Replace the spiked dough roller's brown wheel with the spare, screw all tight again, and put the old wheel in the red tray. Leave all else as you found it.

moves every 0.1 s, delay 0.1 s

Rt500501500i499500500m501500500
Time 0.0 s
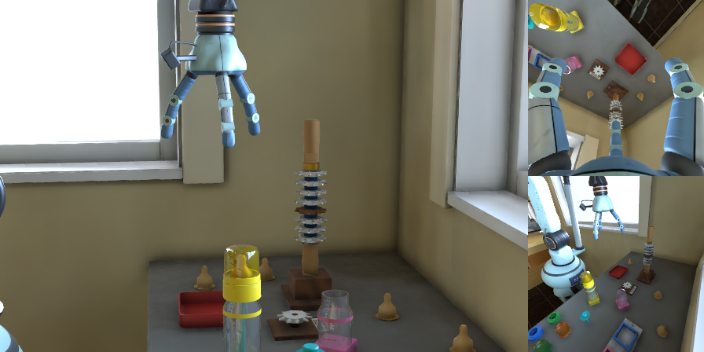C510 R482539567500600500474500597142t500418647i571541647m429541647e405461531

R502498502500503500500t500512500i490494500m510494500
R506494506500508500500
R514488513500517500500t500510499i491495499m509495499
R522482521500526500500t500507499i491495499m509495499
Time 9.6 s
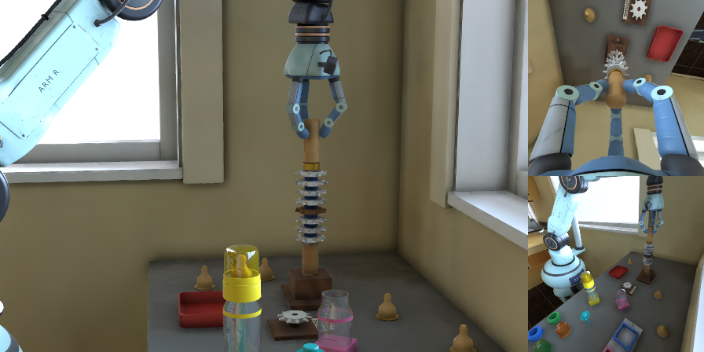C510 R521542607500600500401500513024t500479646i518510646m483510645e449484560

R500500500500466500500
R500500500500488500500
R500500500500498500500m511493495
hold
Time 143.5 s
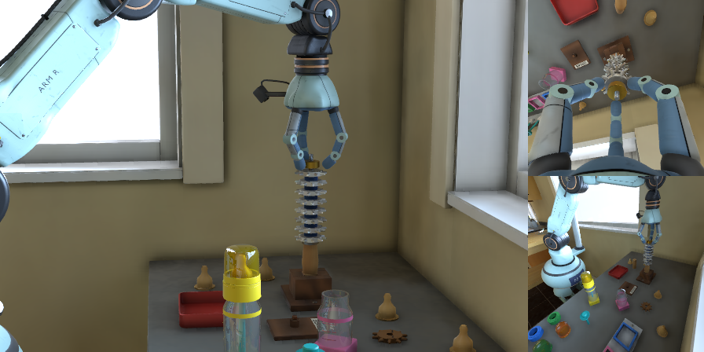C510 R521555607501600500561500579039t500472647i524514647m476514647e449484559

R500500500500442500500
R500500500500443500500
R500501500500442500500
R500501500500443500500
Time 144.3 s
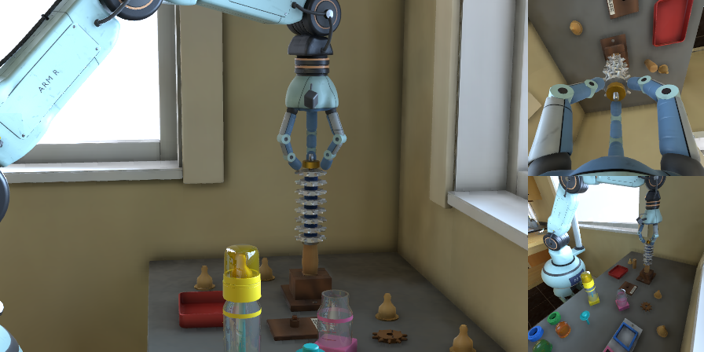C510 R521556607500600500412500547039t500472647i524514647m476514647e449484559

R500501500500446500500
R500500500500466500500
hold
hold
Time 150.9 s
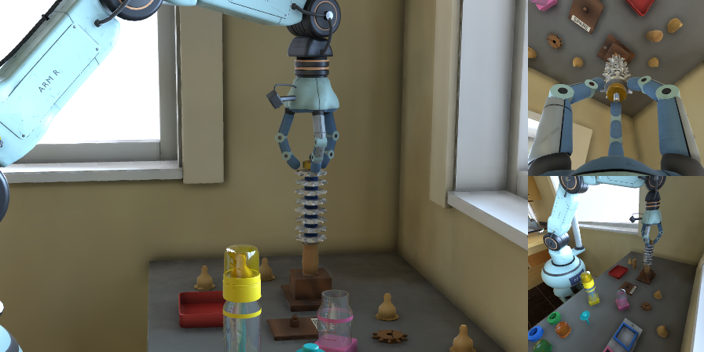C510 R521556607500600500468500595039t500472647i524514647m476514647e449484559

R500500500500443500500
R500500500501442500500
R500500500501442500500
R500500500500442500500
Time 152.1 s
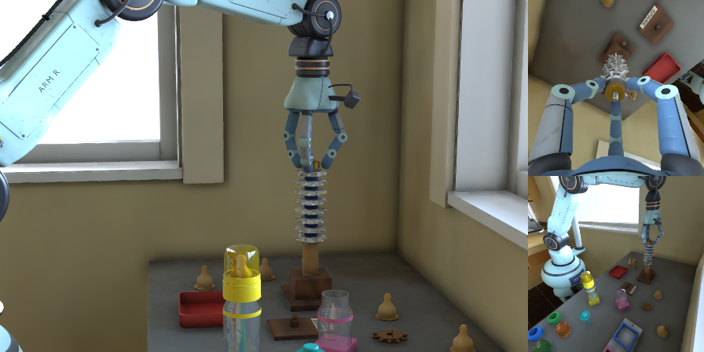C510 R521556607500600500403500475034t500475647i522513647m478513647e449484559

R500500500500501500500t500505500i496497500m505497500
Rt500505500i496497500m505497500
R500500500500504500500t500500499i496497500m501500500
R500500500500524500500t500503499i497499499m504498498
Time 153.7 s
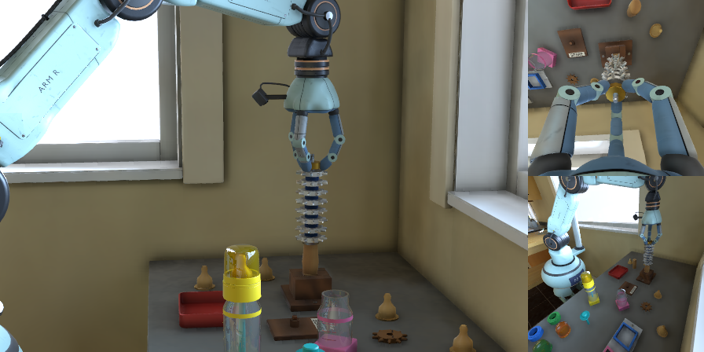C510 R521556607501600500555500583023t500481646i517509646m483511647e449484559

R500500500500558500500t500510496m513488492
R500500500500559501500
R500500500500558501500
R500500499500558500500i486497493
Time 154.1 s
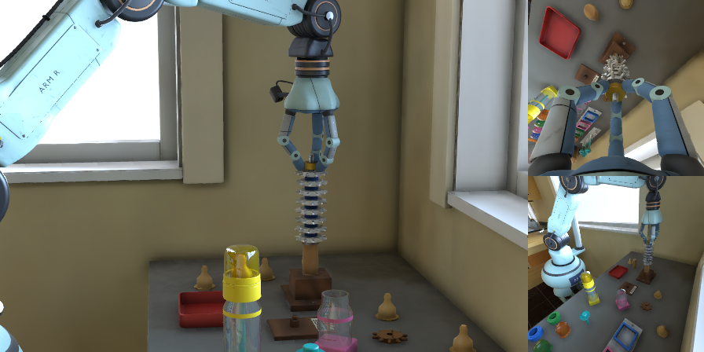C510 R521556607500600500599500511023t500481646i517509646m483510647e449484559

R499500499500557500500
R499500500500557500500
R500500500500559500500
R500500500500558500500
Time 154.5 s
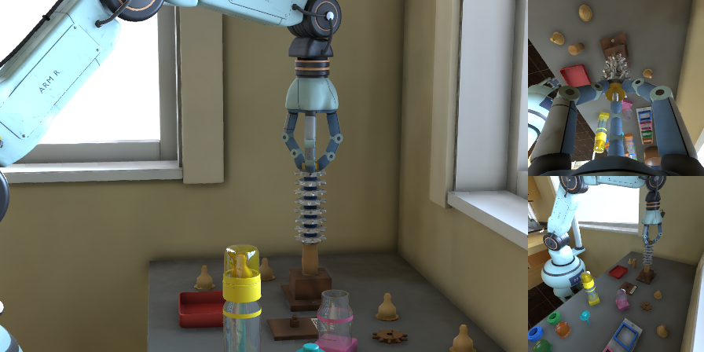C510 R521556607500600500573500431023t500480646i516509646m482510647e449484559

R500500500500558500500
R500500500500558500500
R500500500500558500500
R500500500500558500500
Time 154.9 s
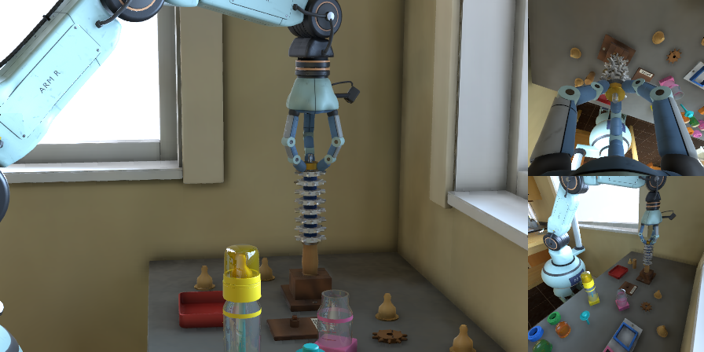C510 R521556607499600500495500400023t500480646i516509646m482510647e449484559

R500500500500554500500
R500500500500534500500i487498494m513488492
R500500500500512500500
hold
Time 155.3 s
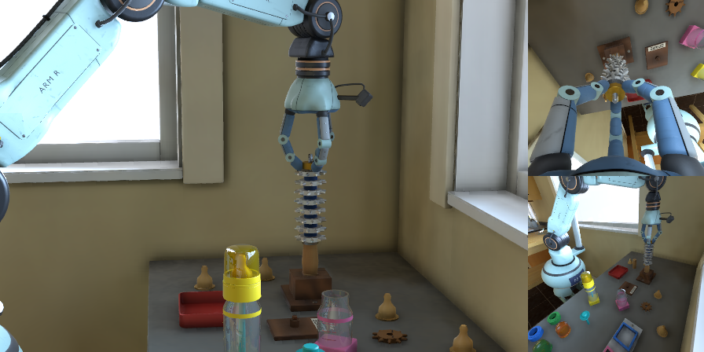C510 R521556607499600500437500422023t500480646i516509646m482510647e449484559

hold
hold
Rt500508497i491498497m510492495
Rt500502499i497499499m503498499
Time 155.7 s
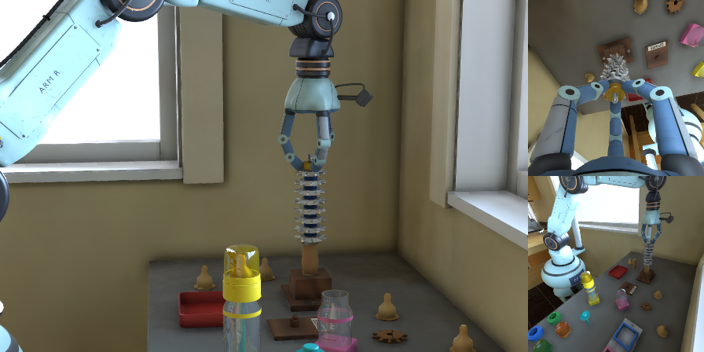C510 R521556607499600500437500422023t500480646i516510646m482510647e449484559

Rt500499500i501501500m499501500
R500500500500496500500t500497500i503502500m497502500
R500500500500476500500t500495500i505503500m496502500
R500500500500455499500t500493500i506503500m495503499
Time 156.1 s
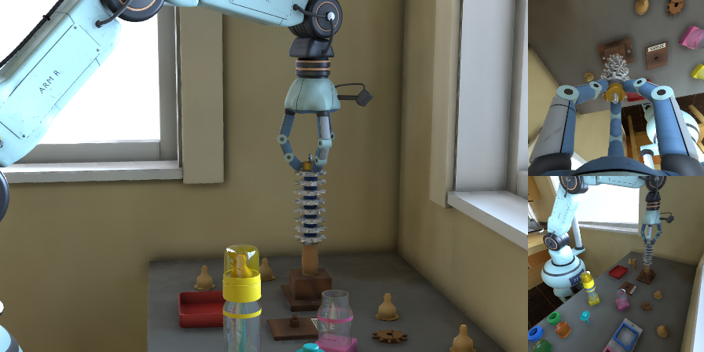C510 R521556607499600500443500418029t500478647i518511646m479511647e449484559

R500500500500445499500t500496500m497502500
R500500500500442500500t500498500
R500500500500443500500
R500500500500442500500
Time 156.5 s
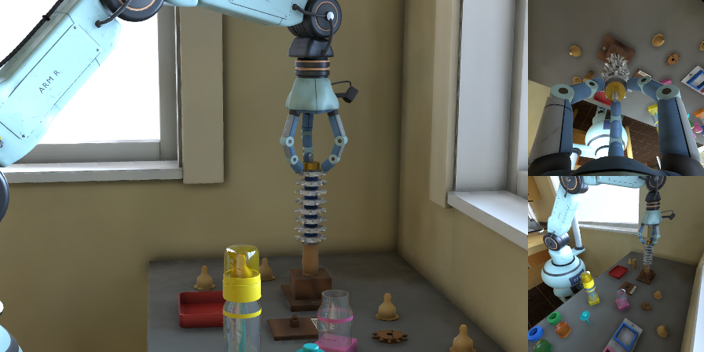C510 R521556607500600500521500402039t500473647i523514646m476514647e449484559

R500500500500443500500
R500500500500443500500
R500500500500442500500
R500500500500442500500
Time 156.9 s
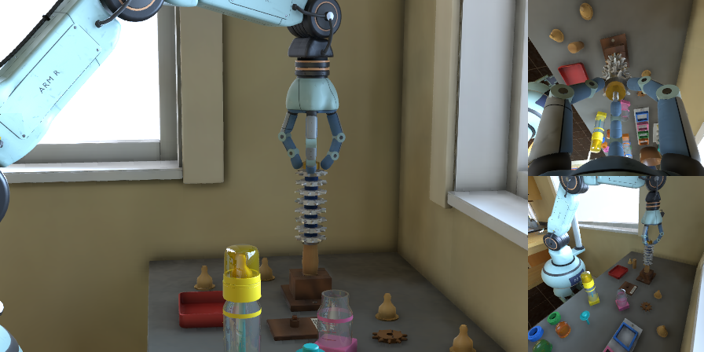C510 R521556607500600500588500452039t500473647i523514646m476514647e449484559

R500500500500442500500
R500500500500443500500
R500500500500442500500
R500500500500443500500
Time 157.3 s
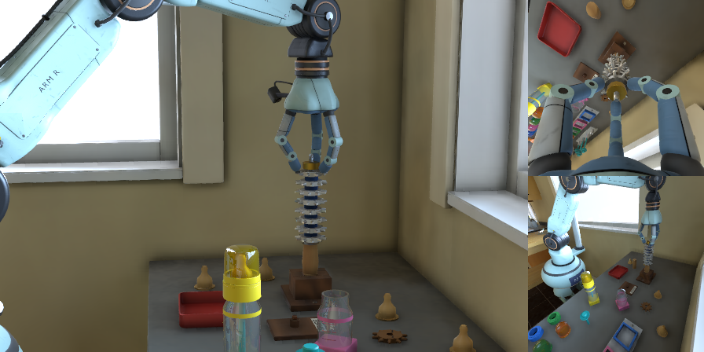C510 R521557607500600500593500537039t500473647i523514646m476514647e449484559

R500500500500443500500
R500500500500442500500
R500500500500443500500
R500500500500443500500
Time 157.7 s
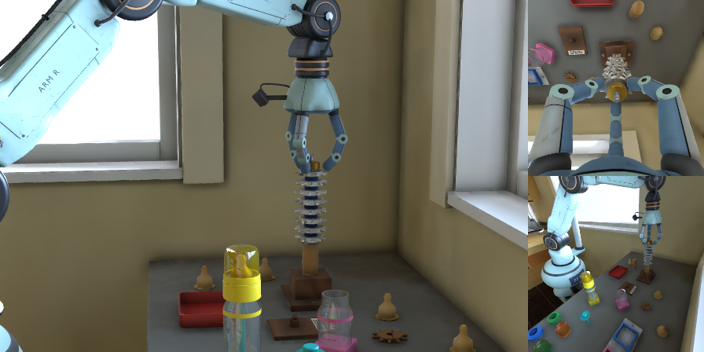C510 R521557607500600500532500595039t500473647i523514646m476514647e449484559

R500500500500442500500
R500500500500446500500
R500500500500467500500
R500500500500488500500
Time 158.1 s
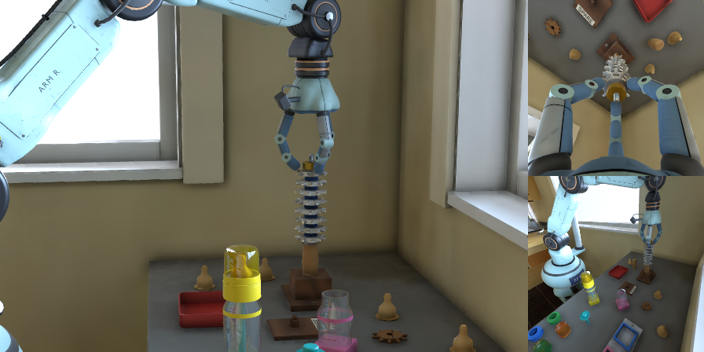C510 R521557607500600500455500589039t500473647i523514646m476514647e449484559

hold
hold
Rt500505500i496498501m505497500
R500500500500501500500i492495501
Rt500505500i496498500m506497499
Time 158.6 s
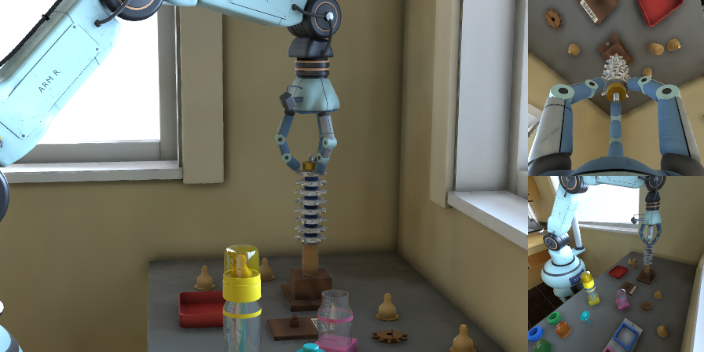C510 R521557607500600500451500587037t500474647i523513646m477513647e449484559

Rt500505500i495497500m506497500
R500500500500501500500t500502499i496498498m504498498
R500500500500504500500t500509496i486492493m513493493
R500500500500521500500t500516491i477487486m522488486
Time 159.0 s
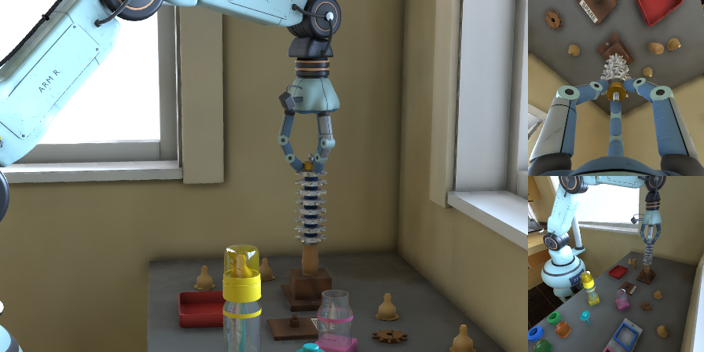C510 R521556607500600500452500588026t500479647i518510647m481511647e449484559

R500499500500540500500t500519490i474486483m525486484
R500499500500549500500t500517492i475487485m523487486
R501499500499551500500t500515493i477488486m521488487
R500499500499551500500
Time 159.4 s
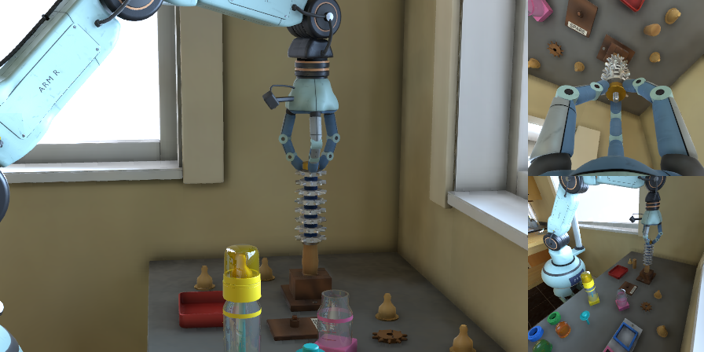C510 R521557607500600501500499600024t500481646i518509647m482510646e449484559

R500500500499552500500i476488486
R500500499500552500500
R500500499500551500500
R500500499499552500500
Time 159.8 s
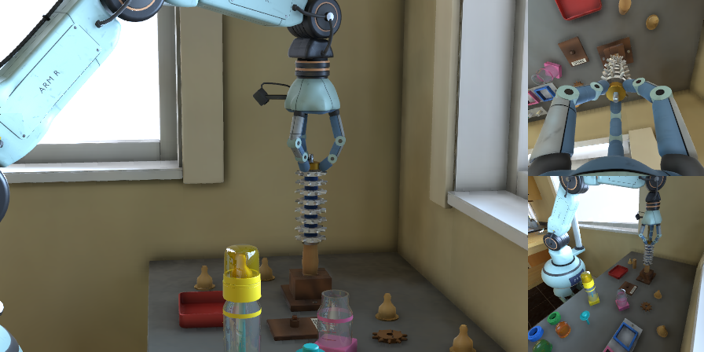C510 R521557607500600500569500572024t500480646i518510647m482510646e449484559

R500500500499551500500
R500500500500541500500
R499499500500532500500
R500499500500527501500t500517492i475487485m523487486
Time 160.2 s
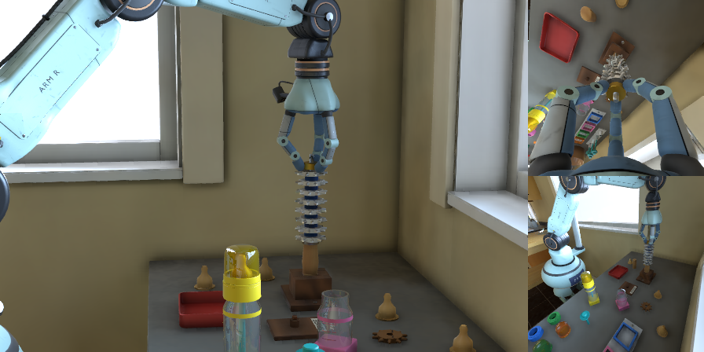C510 R521557607501600500600499509024t500480646i518509647m483510646e449484559

R500500500500525501500t500519490i472485482m525485484
R500500500499516500500t500522488i467485478m526483481
R499500500499506500500i466485477m526483480
Rm523484483
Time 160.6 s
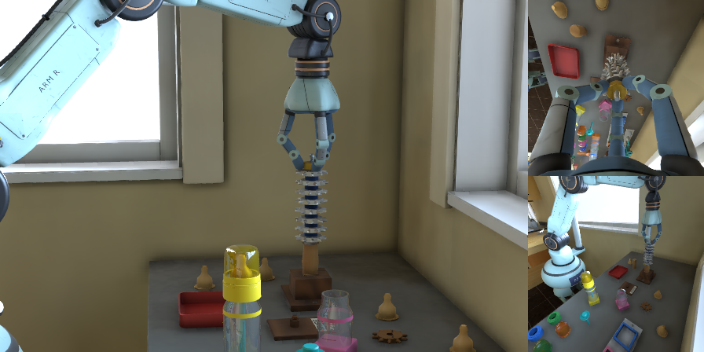C510 R521557607501600500597499475023t500480646i521507647m487510645e449484559

R500500500i466486478m522484483
R500500500500501501500
R500500500499507501500
R500500500499512501500
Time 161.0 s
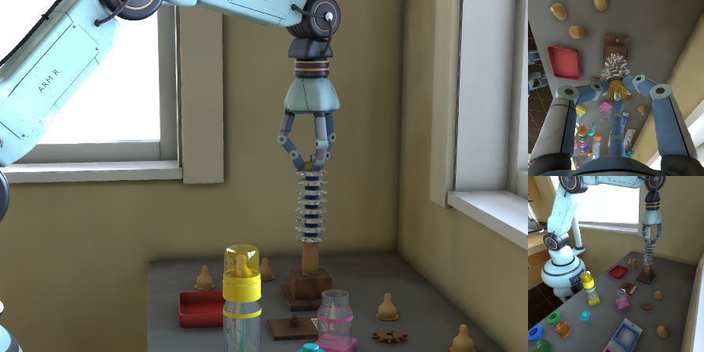C510 R521557607501600501597499474023t500481646i522507647m488510645e449484559

R500500500499509501500
Rt500521489i466488479m520483484
hold
hold
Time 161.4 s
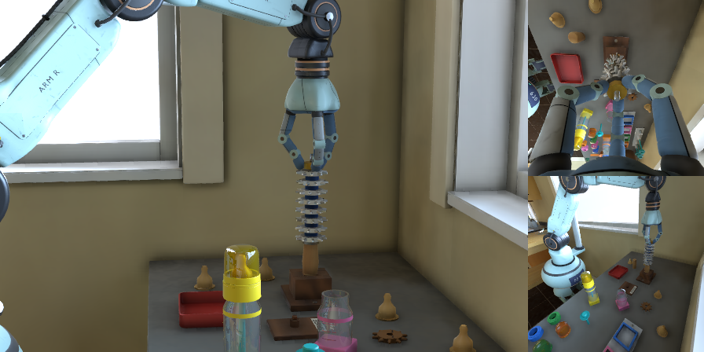C510 R521557607500600500593500464023t500480646i522506647m488511645e449484559

R499500500499508501500
R499500500499513501500
R500500500499510500500
Ri466490479m519480484
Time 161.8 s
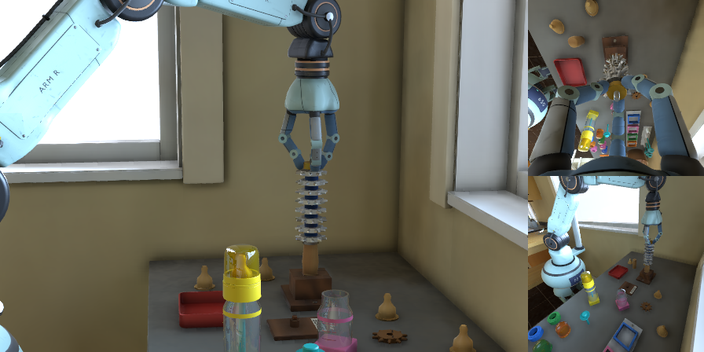C510 R521557607500600500589500454023t500481646i522505647m488512645e449484559

hold
hold
hold
R500500500500507501500t500520489i466492480m518479484
R500500500500513501500
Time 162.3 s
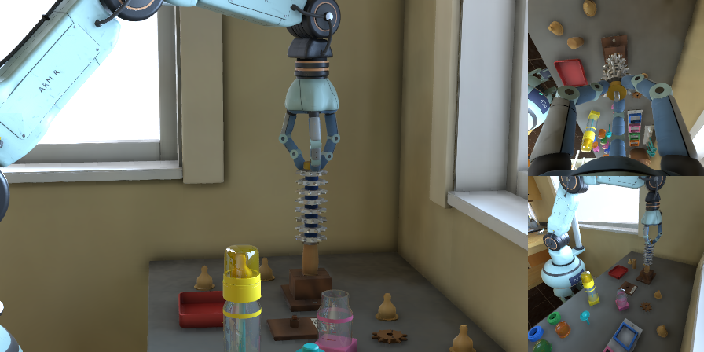C510 R521557607501600500588499453023t500481646i522505647m488512645e449484559

R500500500500510501500
R500500500499504500500i465492479m518477483
hold
Ri464493479
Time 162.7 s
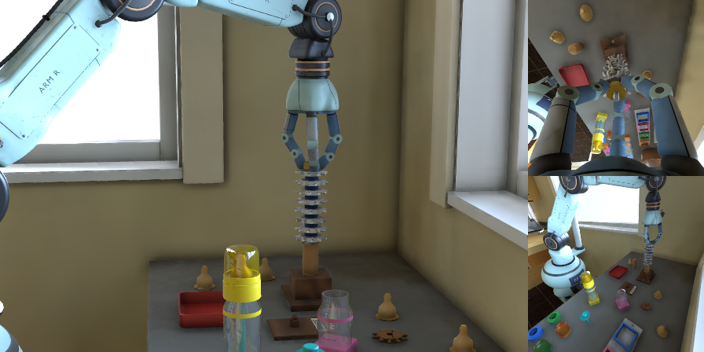C510 R521557607500600500582500442023t500481645i521504647m488512645e449484559

R500500499500502501500
R500500499500507501500i464494479m517476483
R500500500499512500500
R500500500499510500500
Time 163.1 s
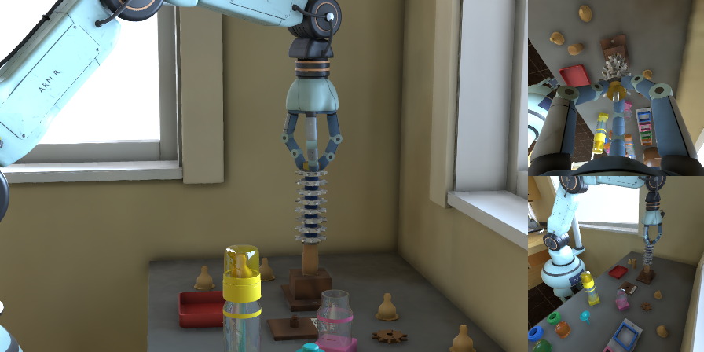C510 R521557607500600500579500439023t500481645i521505647m488512645e449484559

Rt501521489m517475483
hold
hold
R500500500500508501500i465495479m517474482
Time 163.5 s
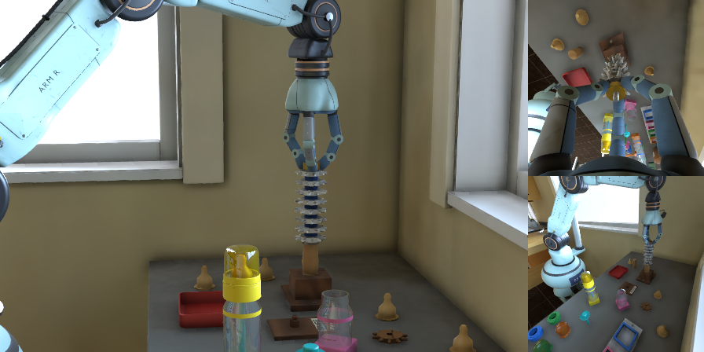C510 R521557607500600500574500433022t500481645i520505647m488512645e449484559

R500500500500513501500
R500500500499510500500
Rt501521488i465495479m518473481
R500499500500502500500
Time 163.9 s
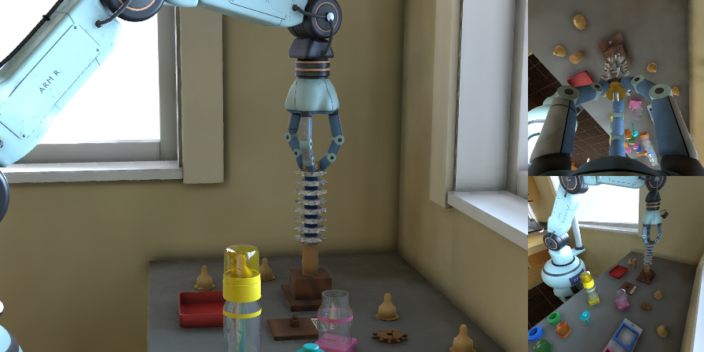C510 R521557607500600500566500425022t500481645i520505646m487512645e449484559

hold
Rt501517492i472492485m517479486
Rt500506498i490498497m506493497
Rt500499500i501501500m499500500
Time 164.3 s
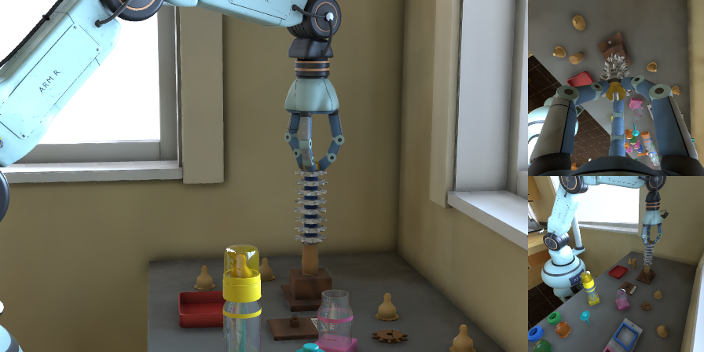C510 R521557607500600500566500425022t500481645i520505646m487512645e449484559

Rt500497500i502503500m497501500
R500500500t500495500i504504500m495501500
Rt500491500i506508500m490502500
Rt500494500i504507500m490501501
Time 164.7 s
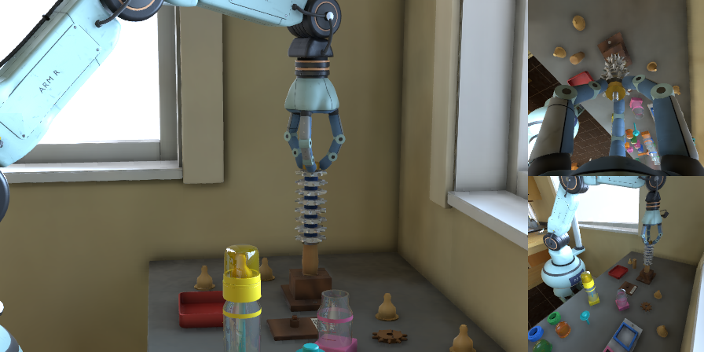C510 R521556607500600500565500424029t500477646i522507647m485514645e449484559

hold
Ri500503500
Rt500500501
hold
Rm499499500
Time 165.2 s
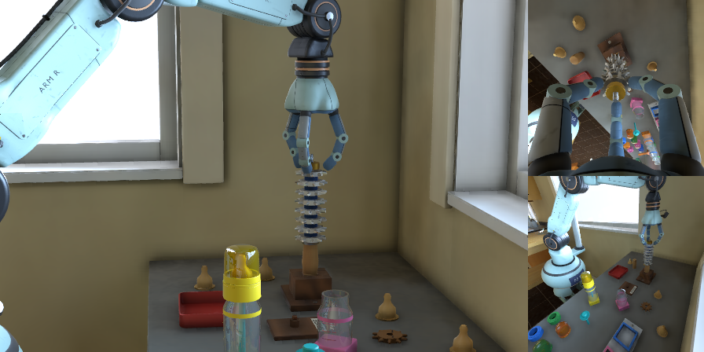C510 R521557607500600500565500424043t500471647i526514647m475515646e449484559

hold
Rt500507500i495497500m504497500
Rt500504499i497498499m503499499
Rt500511496i486492494m514492495
Rt500505500i496498500m503498500
R500500500500501500500t500502501m501499502
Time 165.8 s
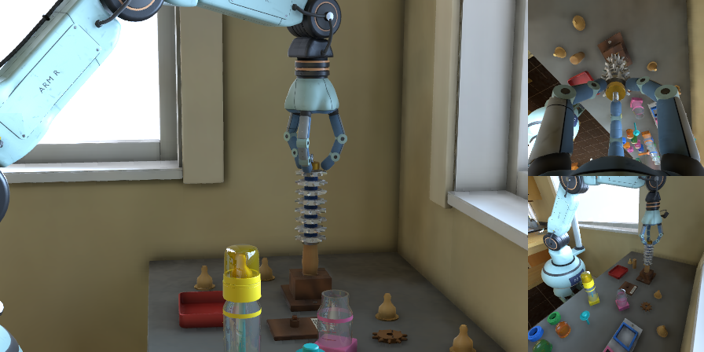C510 R521557607500600500565500424030t500477645i520511645m480512645e449484559

Rt500504498i494497498m505497498
Rt500514492i481489488m519489489
Rt500522487i472484480m528484480
R500500500500502500500
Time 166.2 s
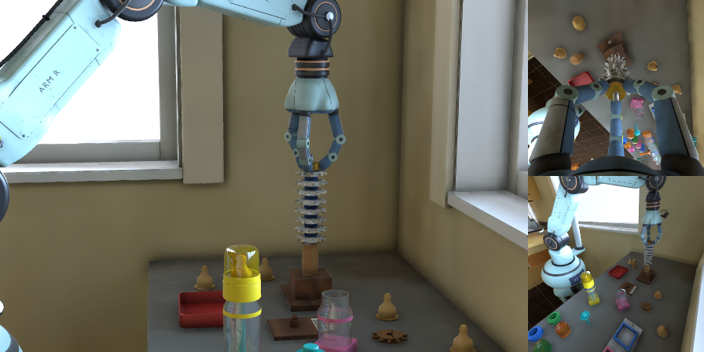C510 R521557607500600500564500424024t500480645i517510645m483510645e449484559

R500499500500506500500i475485482m525485482
R500499500500511500500m524484483
R500499500500514500500
R500499500500515500500
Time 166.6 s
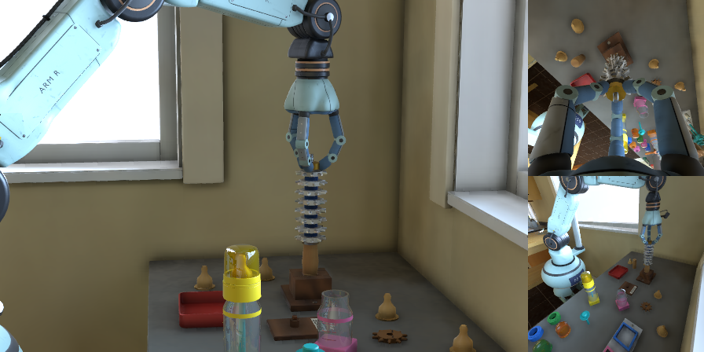C510 R521557607500600500558500418022t500481645i517509644m485511644e449484559

R500499500500510500500i472487482m522482483
hold
R501499500i470489481m520481484
hold
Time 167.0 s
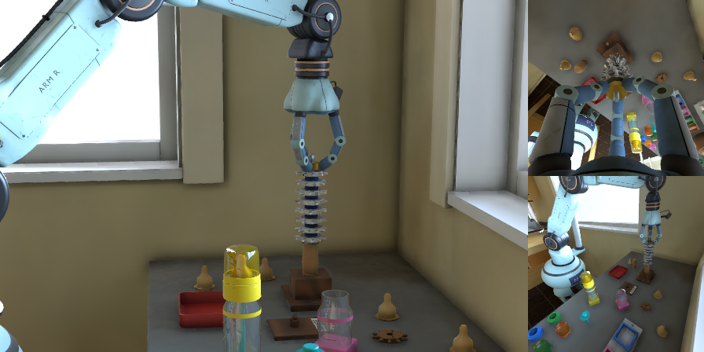C510 R521557607500600500546500411022t500481645i519507644m486511644e449484559

R501499500500502500500
R500499500500507500500i469490481m519481484
R500499500500512500500
R500499500500510500500
Ri468492481m518481485
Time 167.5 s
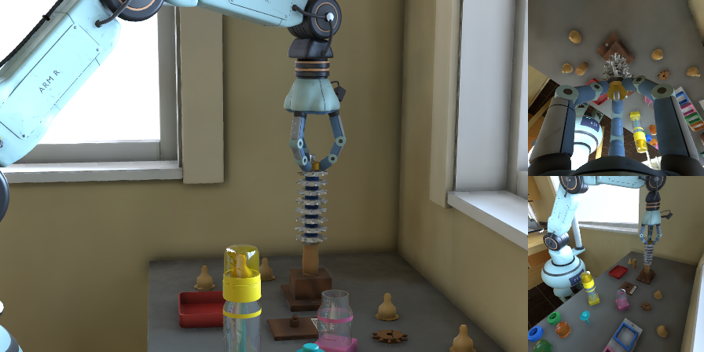C510 R521557607500600500538500407022t500481644i520506645m487510643e449484559

hold
Rt501520489i467493481m517480486
R501499500500502500500
R501499500500508500500t501520489i466493480m516480486
R501499500500513500500
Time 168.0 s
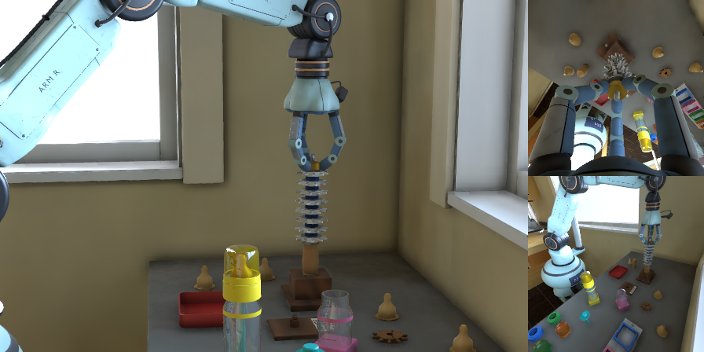C510 R521557607500600500535500406022t500481644i521506645m487509643e449484559

R501499500500510500500t501520489i465495480
hold
hold
R500500499500507500500
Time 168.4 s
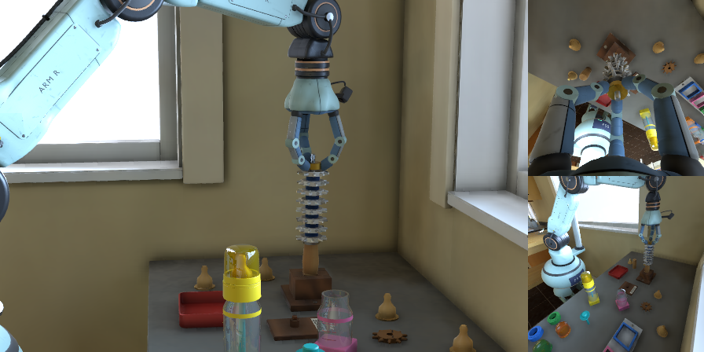C510 R521557607500600500524500403022t500481644i521505645m487509643e449484559

R500500500500512500500t501520489i464497480m516480486
R501499500500509500500t501520489i463497479m516479486
Rt501519490i467498481m520477483
R500500499500502500500t501519490i468499481m521476482
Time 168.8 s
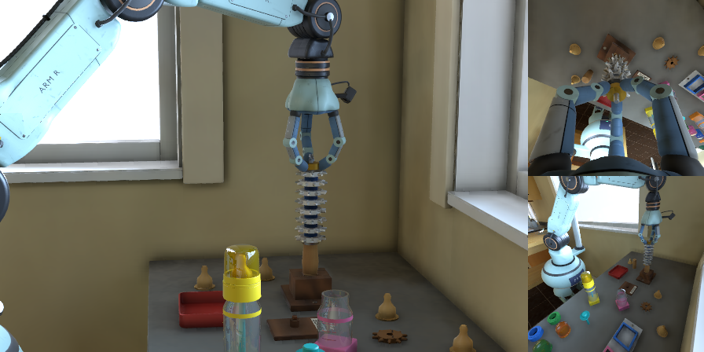C510 R521557607500600500515500401021t500482644i517505644m483511645e449484559

Rt501519489
Rt501514493i474497486m519483487
Rt500505498i491499497m506493497
Rt500499500i501501500m499500500
Rt500497500i502502500m497501500
R500500500t500496500i503504500m496502500
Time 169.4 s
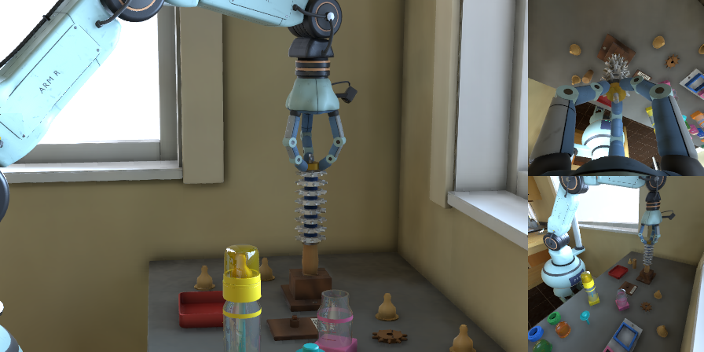C510 R521557607500600500513500401024t500481645i519504645m483512645e449484559

Rt500490501i508509501m491504501
Rt500490501i508509501
Rt500493501i505507501m494502501
hold
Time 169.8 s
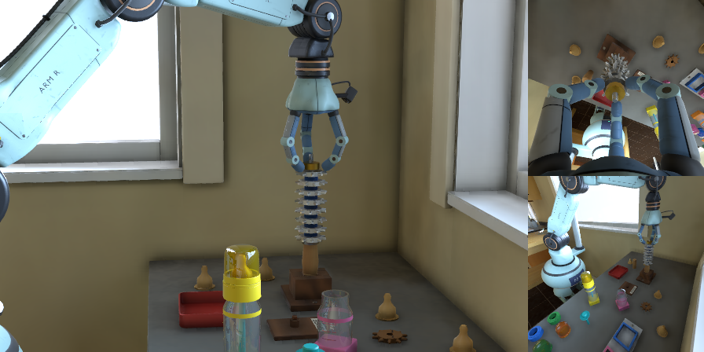C510 R521557607500600500513500401041t500471645i525512645m475515646e449484559

Rt500499501i501502501
hold
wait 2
R500492500t500502499i497499499m502499499
R500483500t500506498i493496498m506496498
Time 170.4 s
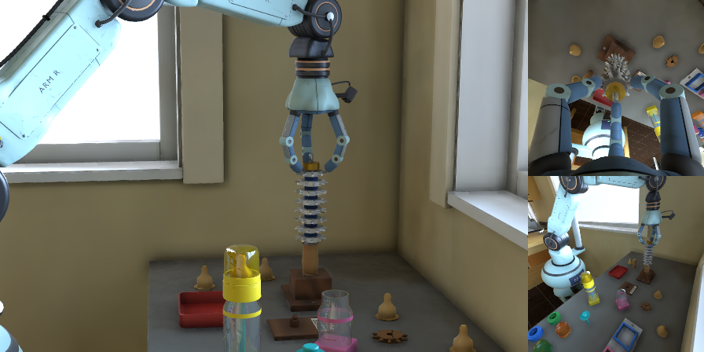C510 R521556607500600500513500401047t500468647i528516646m473516646e449484559

R498477500500498500500t500502500i498499500m501499500
R494474502500495500500t500498501i502501501m498501501
R484481505500486500500t500497501
R474490509500476500500m498501501
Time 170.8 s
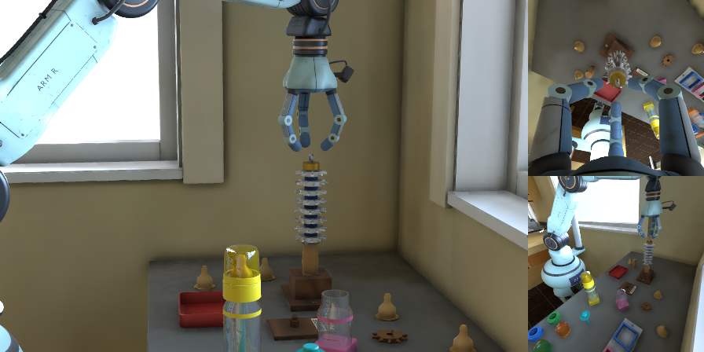C510 R519546607500600500519500402043t500470646i525515646m474515646e448483559

R465497512499468500500
R460500514500462500500
R461505513500460501500
R465510511500459501500
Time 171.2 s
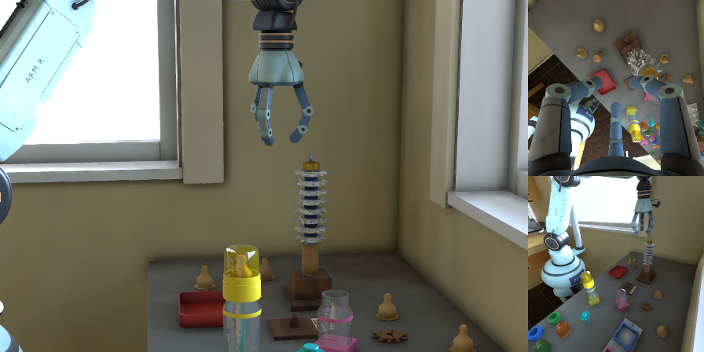C510 R503545613500600500565500424046t500469646i527515646m473516647e439476557

R471516510500459501500
R476522508500459500500
R483529505500460500500
R490534503500460501500
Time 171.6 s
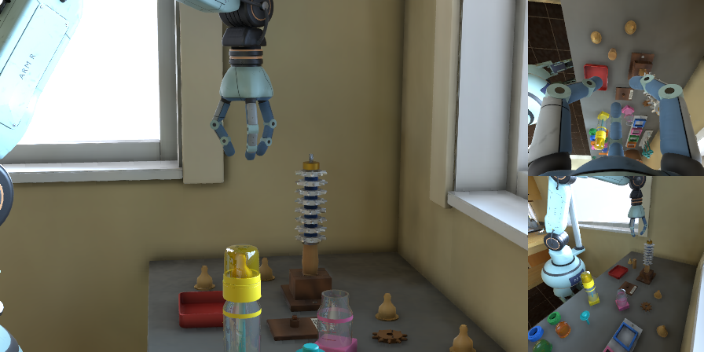C510 R491554616501600499597499476046t500469646i527515646m473516647e433473556

R495540502500460501500
R498544501500460500500
R500547500501459500500
R500547499501459500500
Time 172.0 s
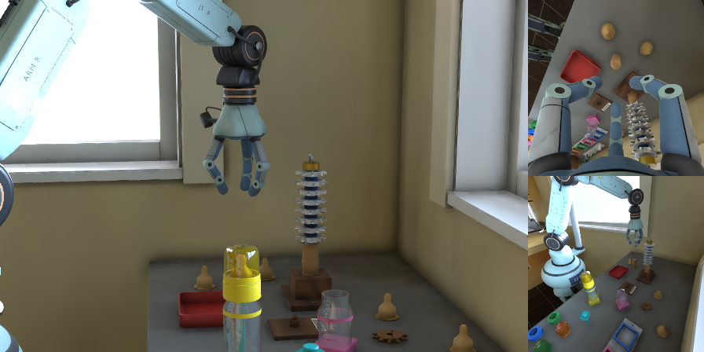C510 R489572617500600499593500536046t500469646i527515646m473516647e435475559

R500544499500461500500
R500542500500463500500
R500530500500473500500
R500518499500483500500
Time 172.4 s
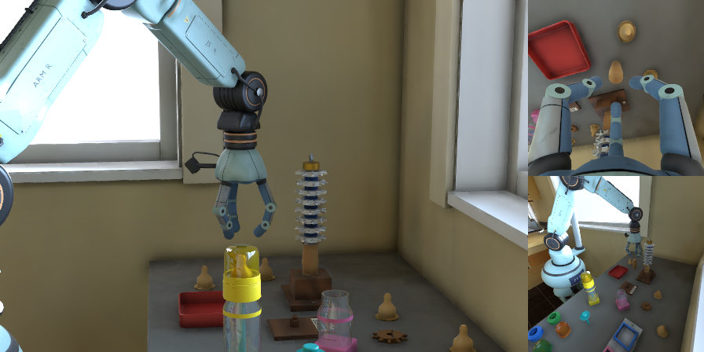C510 R489590617500600500560500580046t500469646i527515646m473516647e440480564

R500508500500492500500
hold
R500500500
hold
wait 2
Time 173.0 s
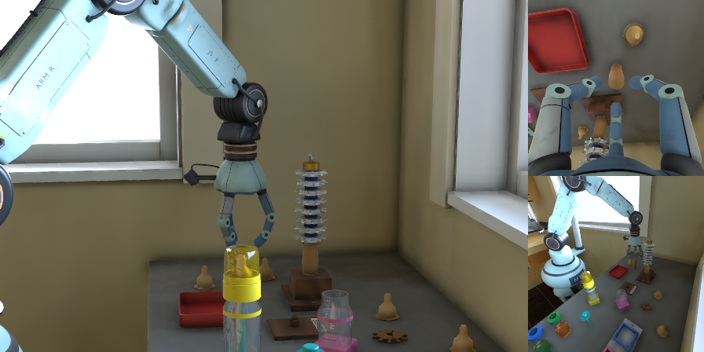C510 R489594617500600499551500586046t500469646i527515646m473516647e442482565

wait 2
R499507501t500502499i498499499m503499499
R499514501501500500500t500505499i493496498m507496498
R500522500t500501500i498499500m502499500
R500525499t500505499i494496498m506496498
